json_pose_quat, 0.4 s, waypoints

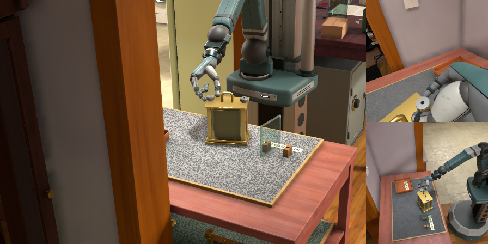R 627 186 162, 36 67 -65, 83 -55 -10, 17, tips 15 24 124, 15 69 126, 6 43 74. Base. Camera 2008 1218 897, -69 -58 -43, -62 78 -5
{"arm": {"position": [0.627, 0.186, 0.162], "rotation": [0.239, -0.810, -0.412, -0.342], "gripper": 0.017, "thumb": [0.015, 0.024, 0.124], "index": [0.015, 0.069, 0.126], "middle": [0.006, 0.043, 0.074]}, "base": [0.000, 0.000, 0.000]}

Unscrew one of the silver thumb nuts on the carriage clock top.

{"arm": {"position": [0.629, 0.184, 0.162], "rotation": [0.238, -0.811, -0.409, -0.345], "gripper": 0.010, "thumb": [0.015, 0.028, 0.124], "index": [0.015, 0.063, 0.126]}}
